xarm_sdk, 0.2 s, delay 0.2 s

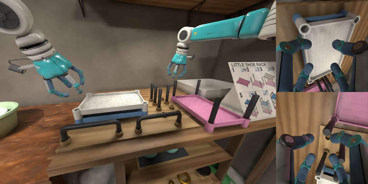R 627 -460 187, 28 -4 -96, -63 75 -21, 40, tips 0 -27 123, 27 0 123, 0 27 123, -26 0 123. L 553 72 180, 42 -26 -87, 76 62 18, 50, tips 0 32 123, 32 0 123, 0 -32 123, -32 0 123. Base. Head -21 20. Camera 165 -33 280, 88 -34 -34, -36 -93 0
right.set_servo_cartesian([626.8, -459.5, 186.7, -167.5, 10.5, -137.5])
right.set_gripper_position(272)
right.move_thumb(0.0, -26.9, 123.1)
right.move_index(27.0, 0.0, 122.9)
right.move_middle(0.0, 26.9, 122.8)
right.move_ring(-26.4, 0.0, 123.0)
left.set_servo_cartesian([553.3, 71.5, 179.8, 168.0, 27.7, 123.7])
left.set_gripper_position(339)
left.move_thumb(0.0, 31.7, 122.9)
left.move_index(31.9, 0.0, 123.2)
left.move_middle(0.0, -32.0, 122.8)
left.move_ring(-31.8, 0.0, 123.0)
base.move(0.0, 0.0, 0.0)
head.move(-21.0, 19.6)

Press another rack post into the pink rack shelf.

right.set_servo_cartesian([611.3, -424.3, 177.6, -156.5, 18.0, -148.6])
right.set_gripper_position(283)
right.move_thumb(0.0, -27.4, 123.0)
right.move_index(28.0, 0.0, 122.9)
right.move_middle(0.0, 28.0, 122.8)
right.move_ring(-27.3, 0.0, 123.0)
left.set_servo_cartesian([553.0, 71.6, 180.1, 168.0, 27.7, 123.7])
left.set_gripper_position(340)
left.move_thumb(0.0, 32.2, 122.9)
left.move_index(31.5, 0.0, 122.4)
left.move_middle(0.0, -32.1, 122.7)
left.move_ring(-32.4, 0.0, 123.1)
head.move(-20.9, 19.7)
